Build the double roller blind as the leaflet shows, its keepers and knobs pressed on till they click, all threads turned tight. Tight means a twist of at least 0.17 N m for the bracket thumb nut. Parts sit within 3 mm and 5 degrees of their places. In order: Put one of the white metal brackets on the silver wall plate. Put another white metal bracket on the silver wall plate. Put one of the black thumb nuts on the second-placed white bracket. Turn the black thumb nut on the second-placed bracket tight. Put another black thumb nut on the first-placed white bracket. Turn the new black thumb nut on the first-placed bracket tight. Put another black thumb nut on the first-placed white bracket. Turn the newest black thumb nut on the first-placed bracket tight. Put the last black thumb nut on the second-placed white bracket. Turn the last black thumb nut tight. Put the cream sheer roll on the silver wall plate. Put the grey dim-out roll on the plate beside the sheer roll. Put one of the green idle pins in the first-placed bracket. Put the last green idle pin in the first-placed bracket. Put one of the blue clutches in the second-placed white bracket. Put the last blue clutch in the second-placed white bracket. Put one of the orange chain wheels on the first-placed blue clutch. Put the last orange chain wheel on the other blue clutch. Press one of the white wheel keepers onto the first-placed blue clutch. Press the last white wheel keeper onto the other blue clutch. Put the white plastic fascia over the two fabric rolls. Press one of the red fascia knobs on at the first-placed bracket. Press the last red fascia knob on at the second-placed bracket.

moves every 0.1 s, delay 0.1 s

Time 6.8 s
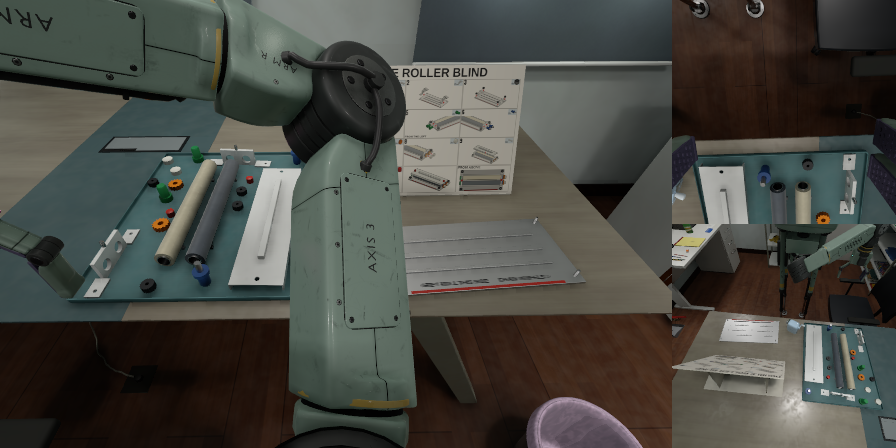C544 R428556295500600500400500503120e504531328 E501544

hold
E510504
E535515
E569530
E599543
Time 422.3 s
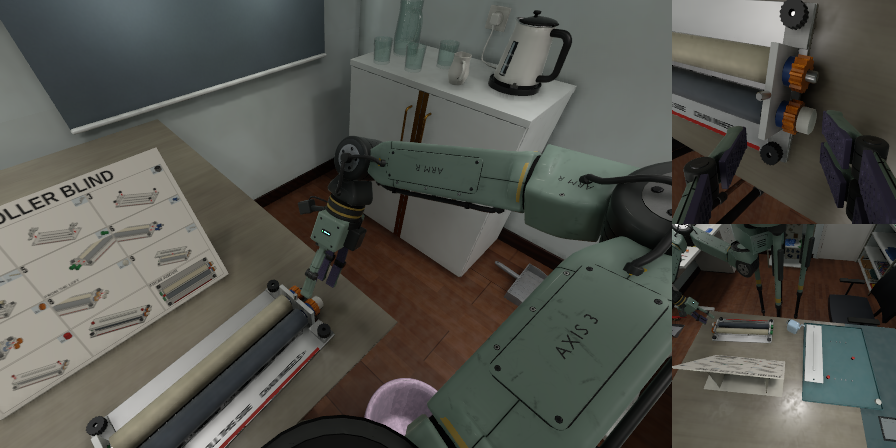C545 R494623342472591471556541572057e573544298 E502545

R498499499501508494500
hold
hold
hold
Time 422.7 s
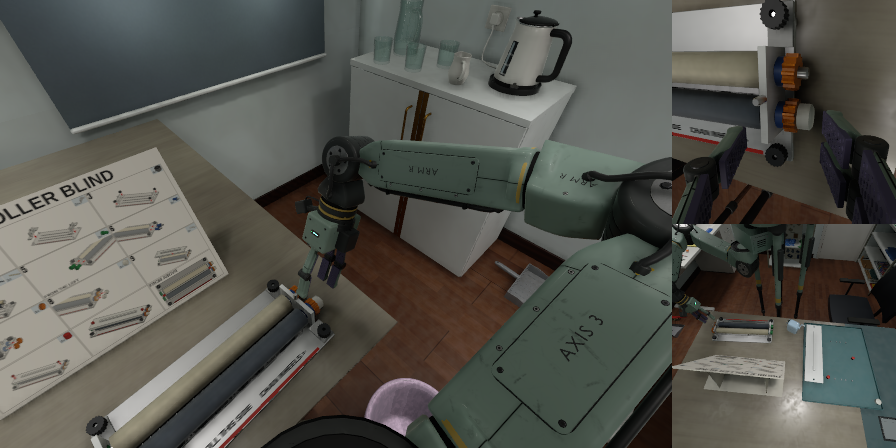C545 R493622342475593473563537568057e573543298 E502545

R497511496e506519503
R495522493499500500500e507528506
R494524492
R495518495
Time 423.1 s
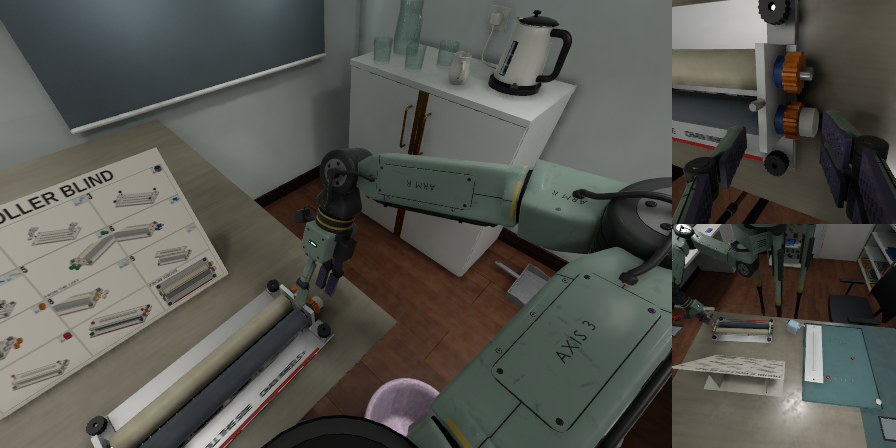C545 R492629339475593472563537568057e575551300 E502545

R497509497
R499503499
hold
R501500500500500500460
R500500500500500500460
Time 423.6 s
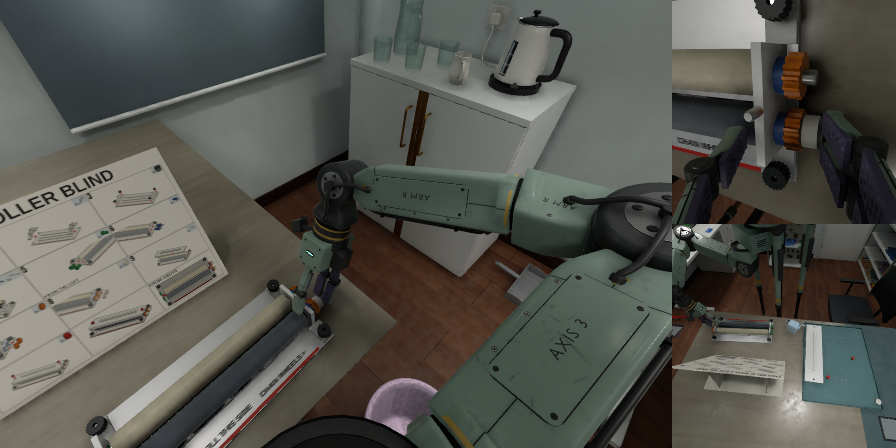C545 R491632339475593472563537568057e575552301 E502545

R500500500500500500460
R500500500500500500460
R499500499500500501460
R499501499500500501460
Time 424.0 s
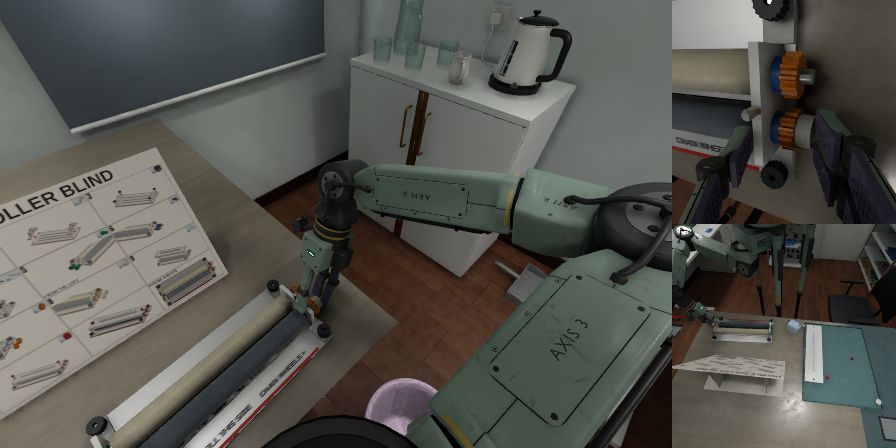C545 R491631339475593473563537568045e575552300 E502545

R499501499500500501460
R499501499499500500460
hold
hold
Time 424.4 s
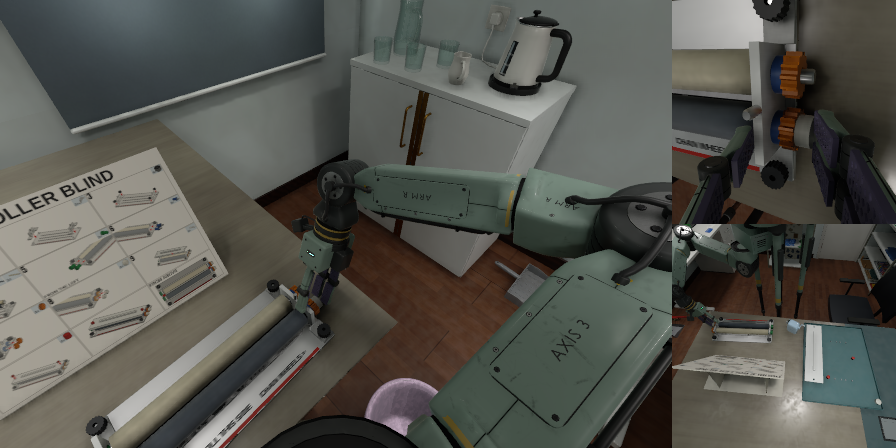C545 R491631339476593473564536568045e574551300 E502545

hold
hold
hold
R499501499499500501500
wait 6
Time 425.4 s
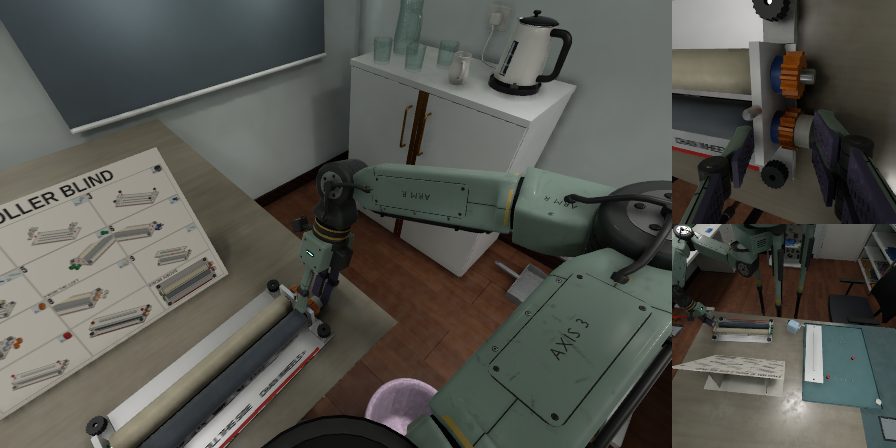C545 R491631339476593473564536568045e574551300 E502545

hold
hold
hold
hold
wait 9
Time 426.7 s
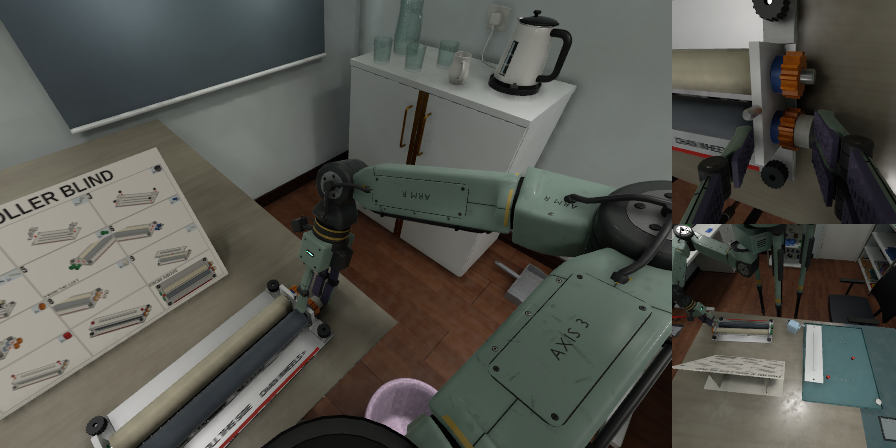C545 R491631339476593473564536568045e574551300 E502545

hold
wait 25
R500500500500500500500
hold
hold
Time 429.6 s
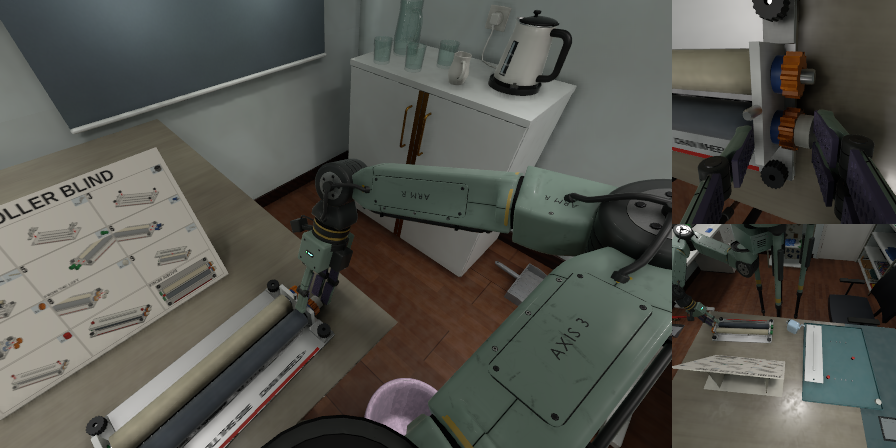C545 R491631339477594474564535569044e574550300 E502545

hold
R500501500499500501511
R499501500
R498501499498500502500
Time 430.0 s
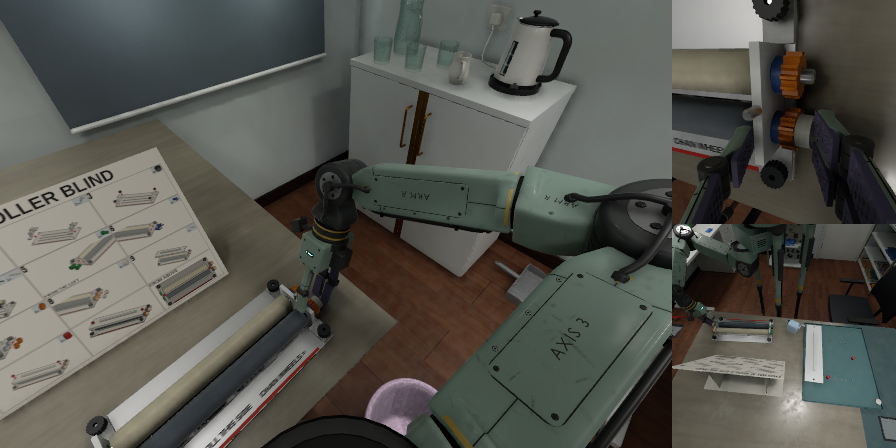C545 R491631339476594474564535568051e574551300 E502545

hold
hold
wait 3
R501500500
hold
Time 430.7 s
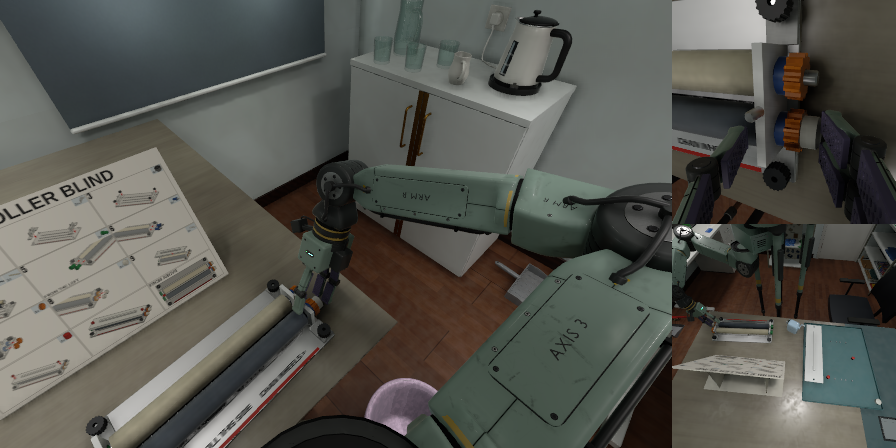C545 R491632339475593473563537568056e575552300 E502545

R501500500
hold
hold
R503489503
R505477505500500500477
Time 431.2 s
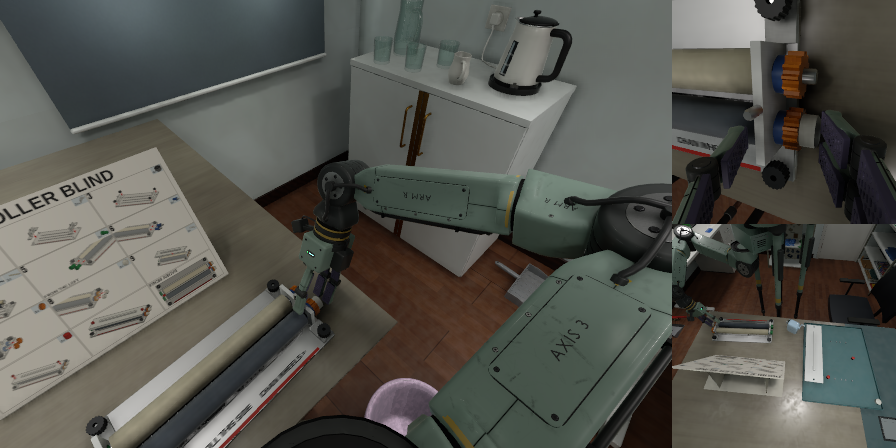C545 R491631339475593472563537568056e575551300 E502545

R503467501
R498464492
R491465477e506495488
R484470464e507499488
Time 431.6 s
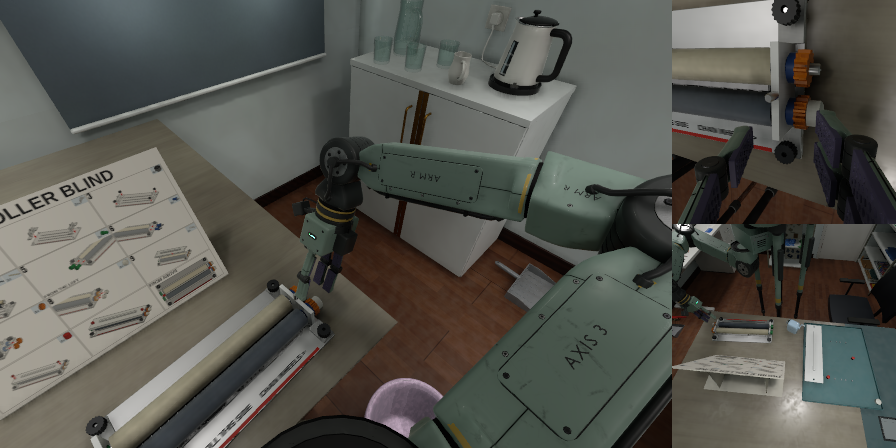C545 R492617337475593473563537568040e576546295 E502545

R480483456
R479495456
R483505465
R490509479
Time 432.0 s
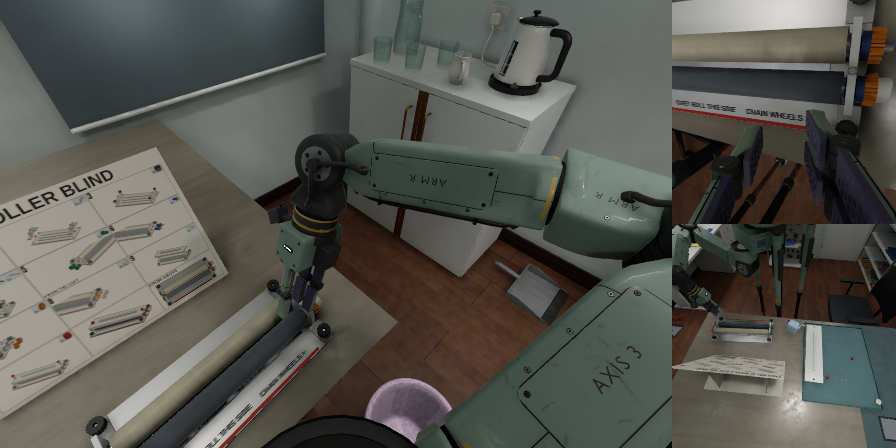C545 R484611320475593473563536568033e577544292 E502545

R496508490
hold
hold
R500500500
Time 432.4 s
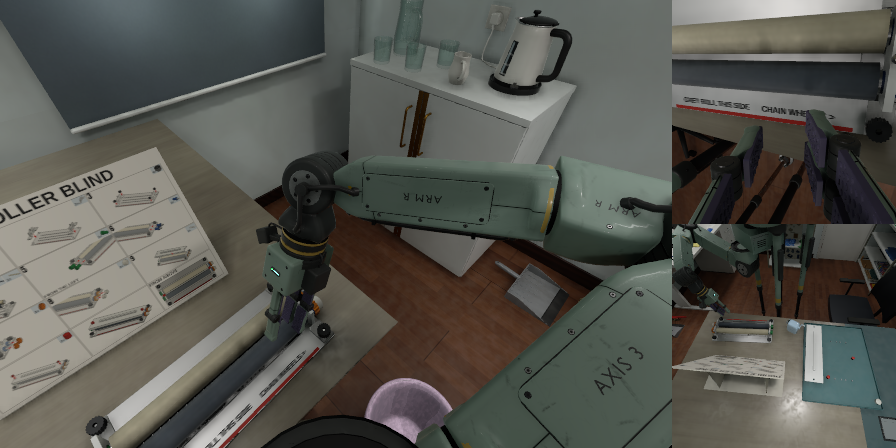C545 R482614316475593473563537568033e577544292 E502545

B500500501
B499504507
B498511518
B497518532
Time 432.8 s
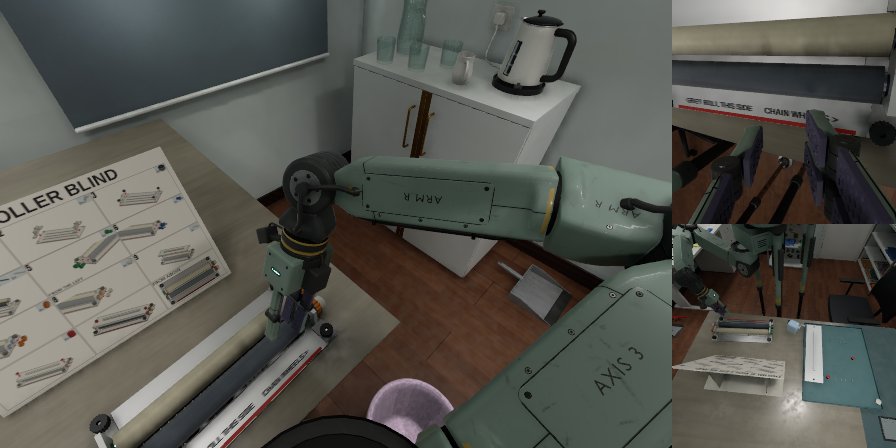C545 R482614316474593472563538568033e577544292 E502545

B496525544
B495531554
B494536562
B493538567
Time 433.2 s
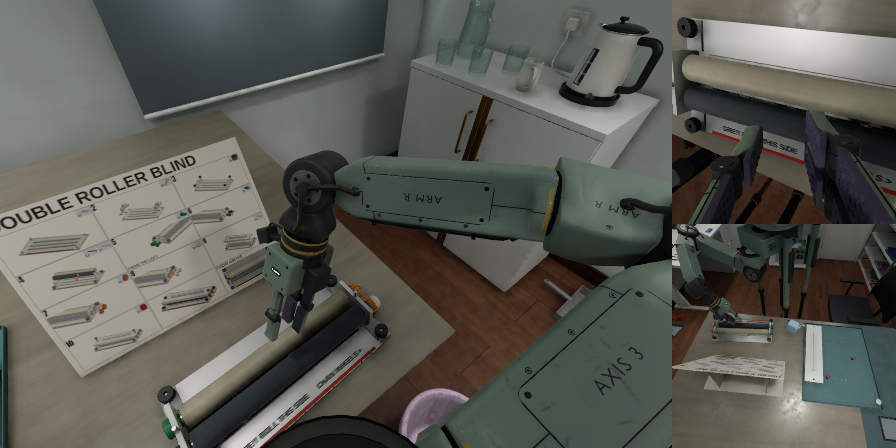C545 R482614316475593472563537568033e577544292 E502545

B492539570
B492539570
B493538567
B494535562
